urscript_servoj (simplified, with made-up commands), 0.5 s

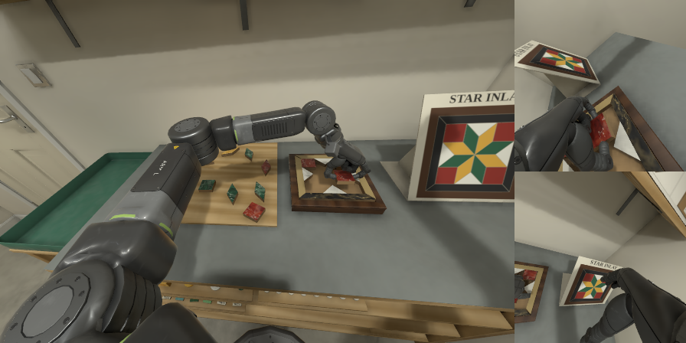R joints 133 18 -83 57 -95 95 -141, 599 -117 1228, 0 0 -100, 100 0 0, 96, tips 15 -12 123, 21 106 124, 4 106 125, -13 107 122, -28 104 102. L joints 100 36 -88 86 98 -57 -11, 578 85 905, -1 1 -100, -51 86 1, 27, tips 17 -18 107, 16 -77 108, 6 -45 62, -10 -42 56, -22 -42 51. Torso joints 200. Base. Head 36 35. Camera 135 52 1292, 58 48 -66, 58 -81 -8
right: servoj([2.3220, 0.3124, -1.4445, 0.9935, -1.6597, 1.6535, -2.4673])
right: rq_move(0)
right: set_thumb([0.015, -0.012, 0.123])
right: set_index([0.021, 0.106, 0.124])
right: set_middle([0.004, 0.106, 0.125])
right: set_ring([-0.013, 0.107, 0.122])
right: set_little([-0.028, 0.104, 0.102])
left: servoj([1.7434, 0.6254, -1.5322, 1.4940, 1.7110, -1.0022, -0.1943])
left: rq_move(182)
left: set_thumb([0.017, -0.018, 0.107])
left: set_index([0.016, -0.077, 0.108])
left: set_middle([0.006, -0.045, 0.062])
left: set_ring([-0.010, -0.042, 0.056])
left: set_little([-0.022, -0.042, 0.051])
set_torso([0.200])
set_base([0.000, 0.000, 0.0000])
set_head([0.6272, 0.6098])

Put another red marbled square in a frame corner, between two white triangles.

right: servoj([2.3307, 0.3095, -1.4423, 0.9869, -1.6582, 1.6582, -2.4705])
left: servoj([1.7541, 0.5418, -1.5660, 1.4600, 1.6952, -0.9585, -0.1557])
left: rq_move(222)
left: set_thumb([0.017, -0.030, 0.103])
left: set_index([0.018, -0.065, 0.104])
left: set_ring([-0.011, -0.042, 0.056])
left: set_little([-0.021, -0.041, 0.051])
set_torso([0.198])
set_base([0.000, 0.000, 0.0004])
